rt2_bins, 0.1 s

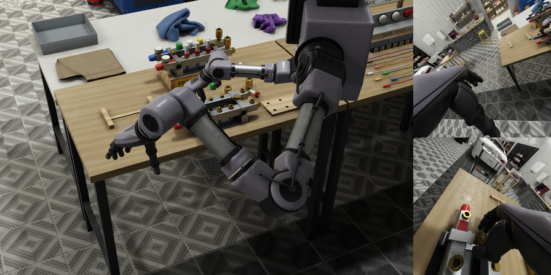R 447 -371 91, -1 -1 -100, 98 18 -1, 37, tips 15 21 124, 23 73 125, 5 73 125, -11 40 66, -27 38 59. L 480 400 458, 0 0 -100, -82 57 0, 96, tips 15 12 123, 26 -105 124, 5 -106 125, -16 -106 122, -40 -102 103. Base. Camera 202 1417 1335, 8 -79 -61, -99 -10 -1

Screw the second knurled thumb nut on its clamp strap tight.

0 128 128 128 127 129 170 165 128 130 128 128 126 128 128 126 128 128 128 128 128 128 128 128 128 128 128 128 128 0 128 128 128 128 128 128 128 128 128 128 128 128 128 128 128 128 128 128
